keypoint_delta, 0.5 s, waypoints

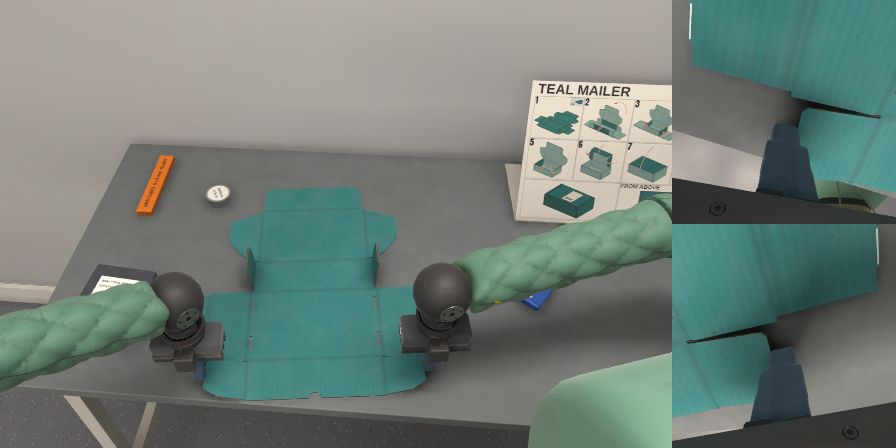R 153 907 513, 1 100 0, 100 -1 3, 0. L -251 906 499, -1 100 0, 100 1 4, 0. Base. Camera 933, -1 73 68, 100 1 0

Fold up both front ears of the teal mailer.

R482465499490500499499501500 L518466500505499500505500500 B500500500
